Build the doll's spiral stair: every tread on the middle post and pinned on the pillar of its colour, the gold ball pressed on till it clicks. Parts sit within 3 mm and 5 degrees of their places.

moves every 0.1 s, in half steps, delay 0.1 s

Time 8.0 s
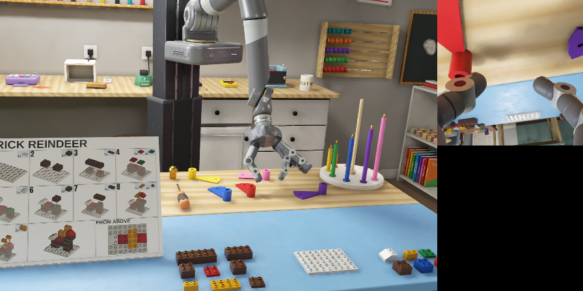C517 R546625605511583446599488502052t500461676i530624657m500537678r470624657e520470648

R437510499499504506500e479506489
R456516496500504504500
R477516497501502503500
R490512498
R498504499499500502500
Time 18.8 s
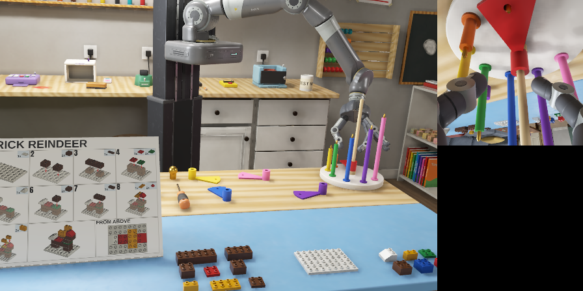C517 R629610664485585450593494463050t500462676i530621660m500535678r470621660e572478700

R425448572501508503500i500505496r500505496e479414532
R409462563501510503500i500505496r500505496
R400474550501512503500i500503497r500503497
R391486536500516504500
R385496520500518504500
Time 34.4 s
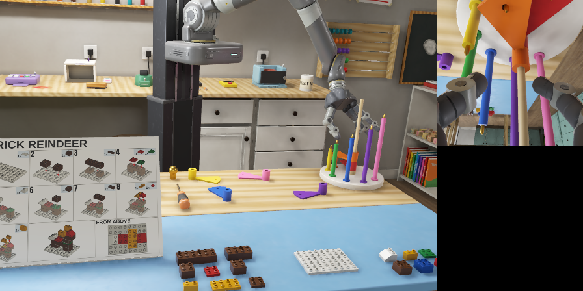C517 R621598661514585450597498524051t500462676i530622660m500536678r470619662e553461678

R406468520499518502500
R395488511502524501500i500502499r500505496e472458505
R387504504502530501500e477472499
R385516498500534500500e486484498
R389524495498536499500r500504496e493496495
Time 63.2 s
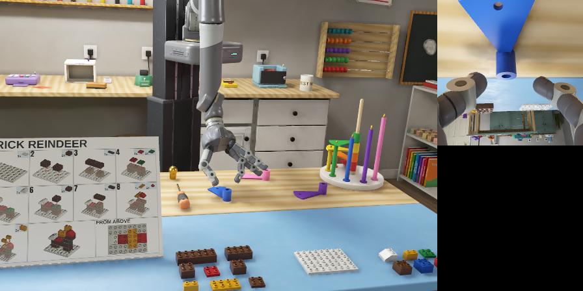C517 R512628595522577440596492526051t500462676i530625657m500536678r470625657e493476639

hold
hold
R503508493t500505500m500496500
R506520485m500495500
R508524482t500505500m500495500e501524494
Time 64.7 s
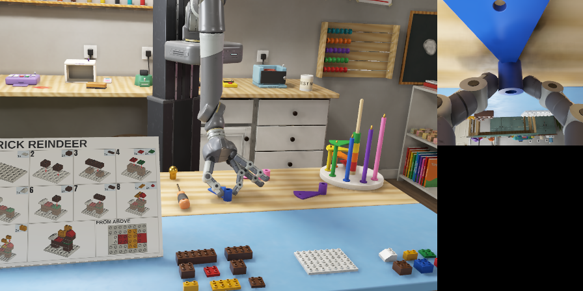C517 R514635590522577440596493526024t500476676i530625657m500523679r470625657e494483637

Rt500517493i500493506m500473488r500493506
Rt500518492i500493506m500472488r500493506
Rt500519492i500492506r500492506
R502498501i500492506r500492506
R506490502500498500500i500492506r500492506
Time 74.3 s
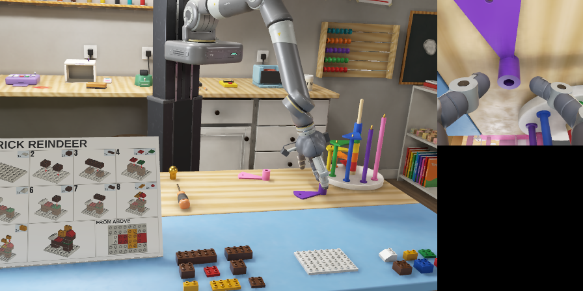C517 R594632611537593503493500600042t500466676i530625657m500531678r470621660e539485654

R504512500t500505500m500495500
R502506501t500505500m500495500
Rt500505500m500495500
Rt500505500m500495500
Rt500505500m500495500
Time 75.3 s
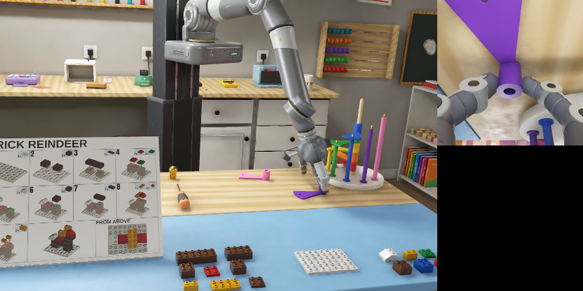C517 R595634611538593502493500600021t500476676i530621660m500520677r470619662e540487653

Rt500519493i500492506m500472488r500492506
R500496500i500492506r500492506
R500486500500496500500i500492506r500492505
R500474500500492500500i500492505
R501450503500486500500i500492505r500496502
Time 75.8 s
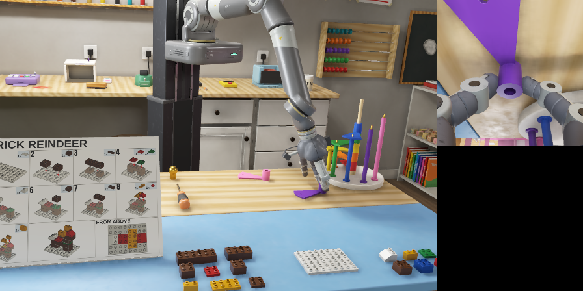C517 R595631611538593503490501599020t500477675i530609669m500520677r470607671e539485654

R505428509500478500500i500493504r500494503
R511404516499468502500i500492504r500493504
R516392524501460503500e501430529
R524386530501454503500i500494503r500495503
R528388536502450501500i500495502
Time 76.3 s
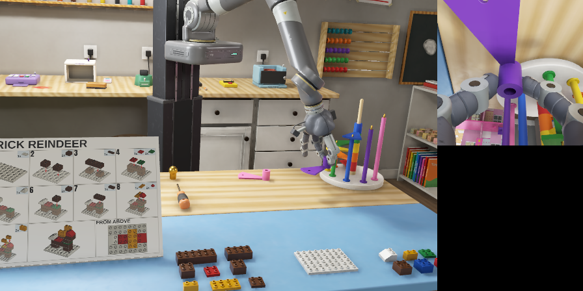C517 R599606616534593514460501591020t500477675i530599674m500520677r470599675e540467661

R534390537500448500500
R540392535499448502500
R547392533501448503500
R553394534502448501500e508482521
R558400538500446500500e510490517
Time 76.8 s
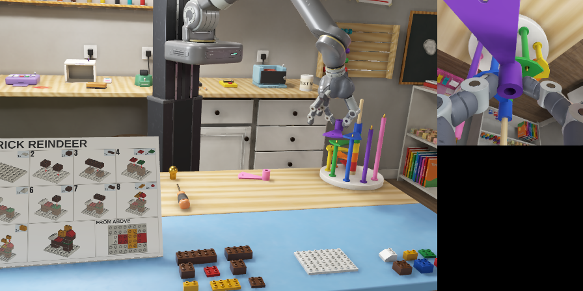C517 R608579625524593527425501566020t500477675i530595676m500520677r470597676e541457668

R561408546500448500500
R567418557500450500500
R568432564499452502500
R564454565500458500500
R552476557502468501500
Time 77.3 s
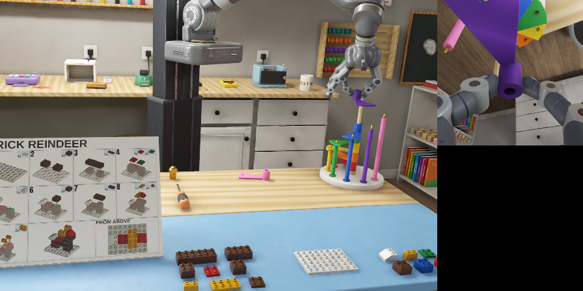C517 R627556642508594534402501520020t500477675i530595676m500520677r470597676e549457676

R533496540502478501500
R518504523501486498500
R507506509
hold
R500500500500500500500
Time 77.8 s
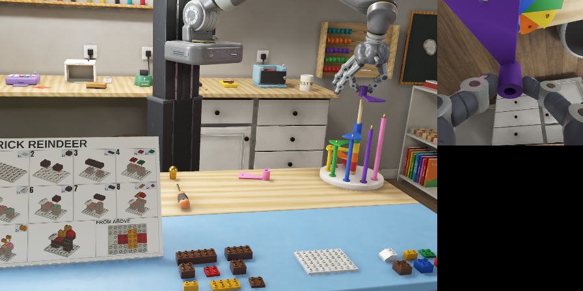C517 R632556648504594535400501509020t500477675i530595676m500520677r470597676e553460678

hold
hold
R498502499
R498508499499502502500
R498510499
R500510500
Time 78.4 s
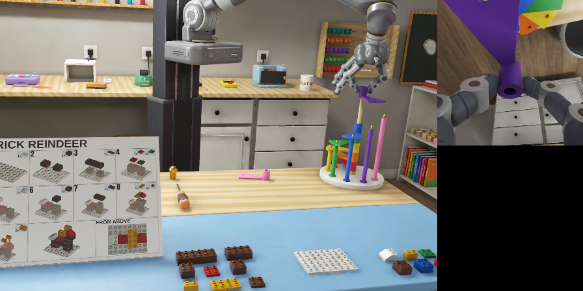C517 R631557648503594535400500509020t500477675i530595676m500520677r470597676e553461678

R500510500
R500510500
R500510500
hold
hold
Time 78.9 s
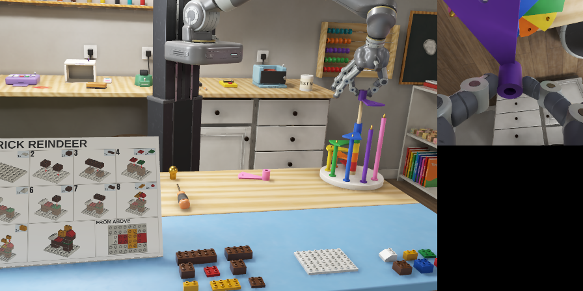C517 R632560648503594535400500509020t500477675i530595676m500520677r470597676e554462678

hold
R500510500
R500524500
R500542500
R500554500498500499500e507522490
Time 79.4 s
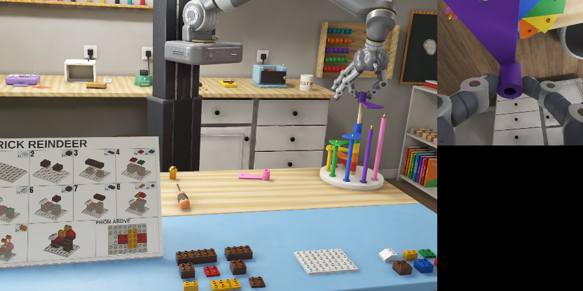C517 R632563648503594535400500509020t500477675i530595676m500520677r470597676e555464678

R500558500
R498554499
R498542499
R500530500
R500520500
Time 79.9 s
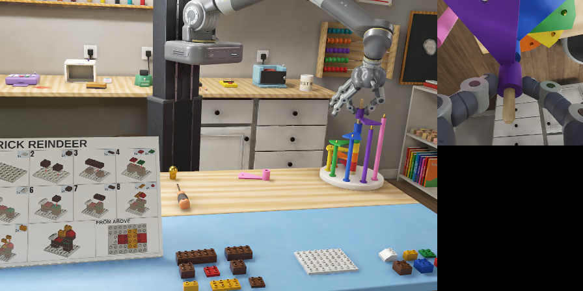C517 R632577648503594534400500509020t500477675i530595676m500520677r470597676e557471676

R499518502
R500510500
R500502500
hold
hold
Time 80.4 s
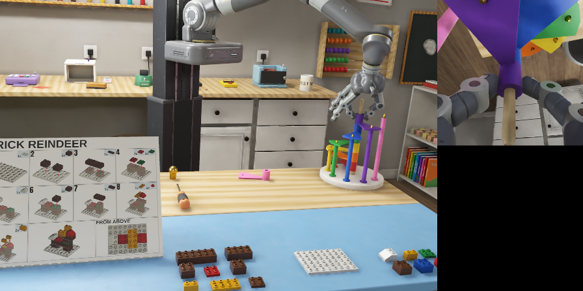C517 R632581648503594534400500509020t500477675i530595676m500520677r470597676e557472676

R500498500t500514495m500479492r500500499
Rt500505499m500493498r500500499
R500496500t500499500m500501500r500501500
R499494497t500498500m500502500r500501500
R498490495500506500500t500497500m500502500
R496484494500512500500t500496500m500503500
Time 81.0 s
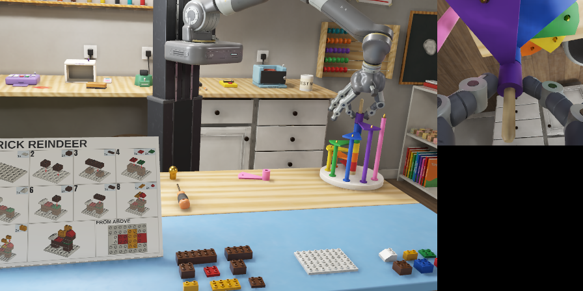C517 R632579647504594534401500511025t500475676i530595676m500523678r470598676e557471676

R490470487497522501500t500488500i500514493m500512500r500513492
R481458479497534501500t500488500i500520489m500513500r500520488
R467462475497540501500i500520488m500510500r500520487
R453478473496544500500i500516489r500513490
R439504476495548502500i500511491r500506495e464440508
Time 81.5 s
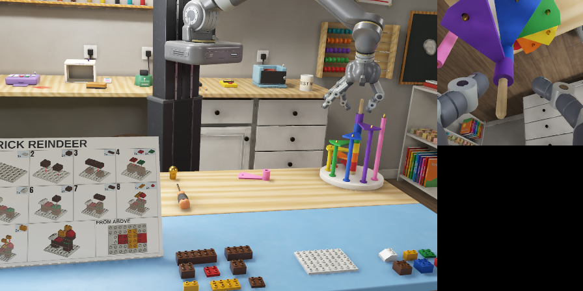C517 R625571642514595529409500542050t500463676i530617663m500536678r470618663e550457678

R425526483497550503500i500507494r500505496
R412546488497550503500t500499500r500508493
R407560493496550505500i500502498r500505496
R406568501498548506500
R411570505498548504500i500501499r500501499
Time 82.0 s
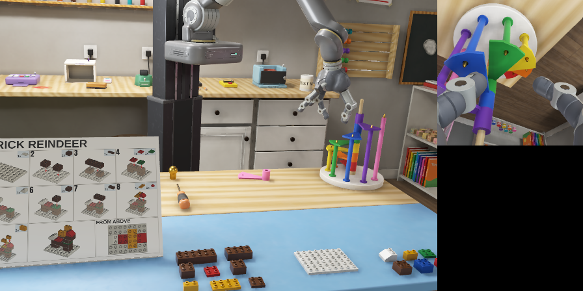C517 R602584639522596517439500579052t500461676i530624657m500536678r470623658e543446679

R407572508498550506500
R406572510498550506500
R410568511498550506500e475504472
R408568510498552506500
R405564509498552506500
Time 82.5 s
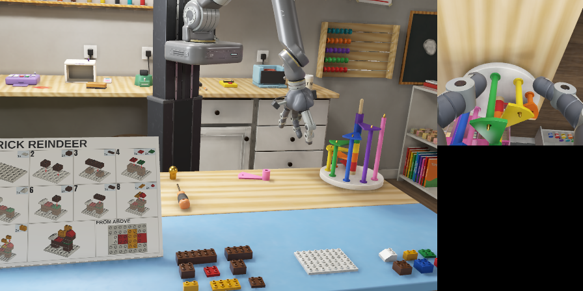C517 R576604641523597504484500599052t500461676i530624657m500536678r470623659e536447672

R405562507499550506500
R419554502500544504500
R429548498501538503500
R437544495501536503500
R448544495501536503500
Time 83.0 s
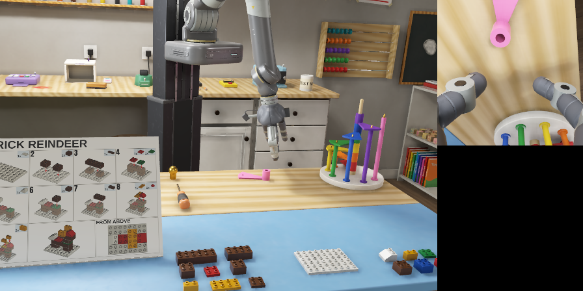C517 R554619641519598495525500597052t500461676i530624657m500536678r470623659e515456653

R464542493501532503500
R481532494501524503500
R494520498499516502500
R498508499500508500500
hold
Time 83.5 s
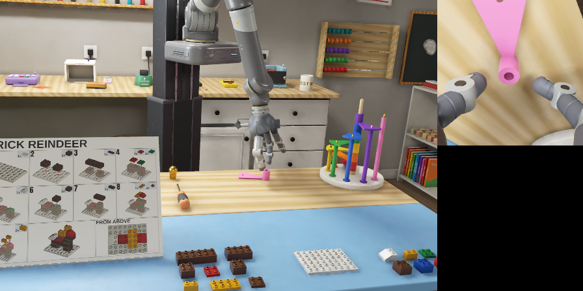C517 R549626640516598492544500590052t500461676i530624657m500536678r470623659e505465645

hold
hold
R503512499t500505500m500495500
R505524498
R506530496t500505500m500495500
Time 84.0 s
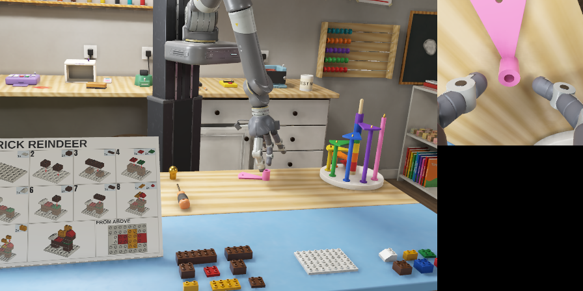C517 R550629640516598492544500590046t500464676i530624657m500533678r470623659e505468644

R506530496t500505500m500495500
R503522497t500505500m500495500
R500512500t500505500m500495500
R501504498t500505500m500495500
Rt500505500m500495500
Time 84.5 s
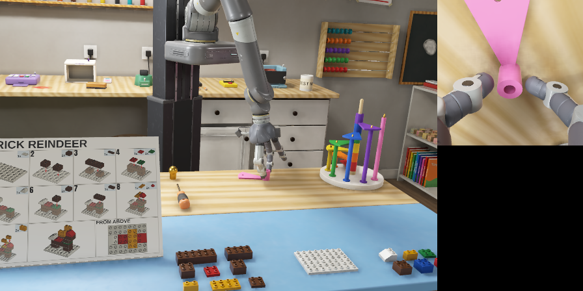C517 R550634639516598492544500590032t500471676i530624657m500526678r470623659e505473642

Rt500505500m500495500
Rt500505500m500495500
R499500502t500505500m500495500
Rt500504499i500499501m500494498r500501499
Rt500510496i500494505m500484493r500498501
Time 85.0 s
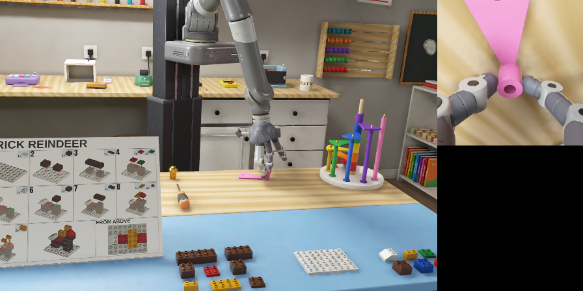C517 R550634639516598492544500590023t500475676i530624657m500522679r470623659e505473642

Rt500517493i500493506m500474488r500494505
Rt500518492i500492506m500472487r500492506
Rt500519493i500492506m500472488r500493505
Rt500518493i500492506r500495503
R503494499500494500500i500492505r500499501
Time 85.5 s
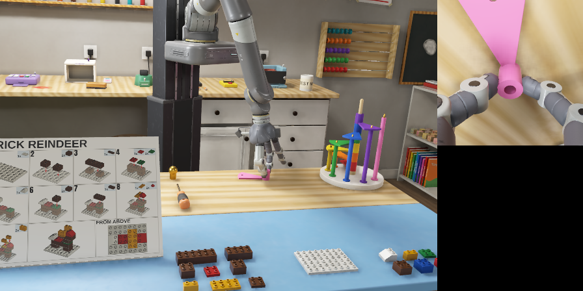C517 R550634639516598492544500590020t500477675i530613666m500520677r470607671e505473642

R507484499500486500500i500492505
R520472500499474502500i500492505r500503498
R535462500499464502500i500492505
R545460498500464500500i500492505
R546460498500466500500i500492504r500501499e612458579
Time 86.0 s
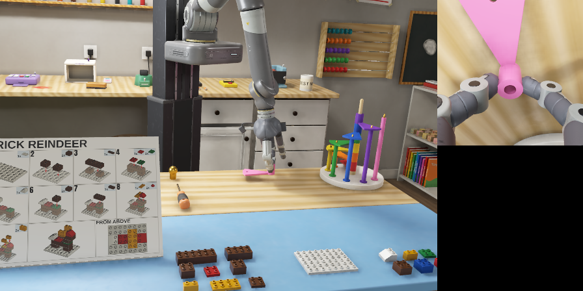C517 R557626639517598496520500598020t500477675i530601673m500520677r470606672e523463653

R548462499499466502500e597468577
R559456499499458502500
R570448500501452503500
R577442498499448502500
R576440500500446500500
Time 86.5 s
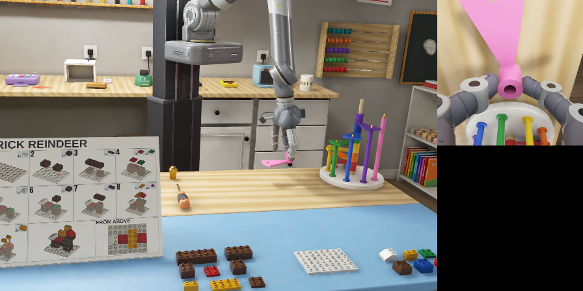C517 R575613639516599503478500598020t500477675i530596676m500520677r470603674e545455673

R574440499500448500500
R572438499499448502500
R572438501499448502500
R571436502500448500500
R565434502500448500500
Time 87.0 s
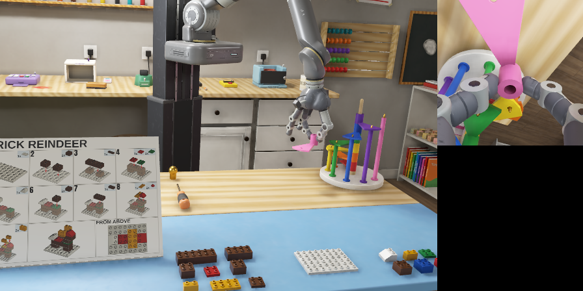C517 R595596639512599511434500575020t500477675i530596676m500520677r470603674e550451684

R559430504500448500500e498488510
R556428507500448500500
R553426508500448500500
R547424512500448500500
R545422513500448500500
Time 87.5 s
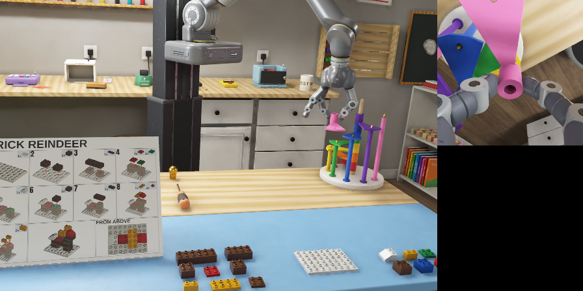C517 R609575641505599515406500533020t500477675i530596676m500520677r470603674e550448687

R542424514500448500500
R542428518500448500500
R546436520500448500500
R552448520500448500500e523516512
R552468516502448501500e533530514
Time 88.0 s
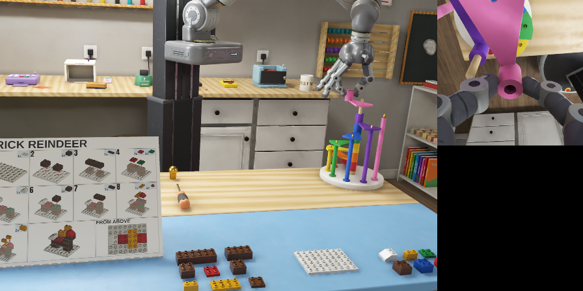C517 R622557646497599515401500483020t500477675i530596676m500520677r470603674e552448691

R551482513500448500500e532536507
R542494509500450500500
R530500506501452498500
R518504503501462498500e520522509
R508506501500474500500e516514513
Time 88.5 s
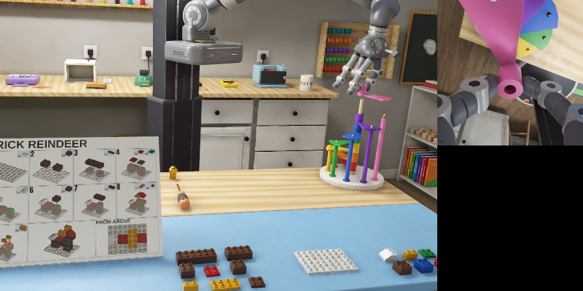C517 R632555648491599512419500441020t500477675i530596676m500520677r470603674e559457692

R502504501500488500500
hold
hold
R500498500
hold
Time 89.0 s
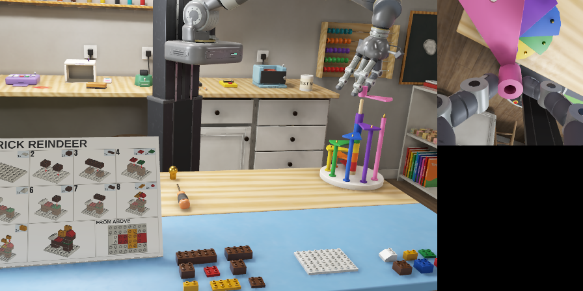C517 R632555648490599512422500437020t500477675i530596676m500520677r470603674e560458693

hold
R498502499
R497506501498502499500
R499510502
R499510502
R498512499
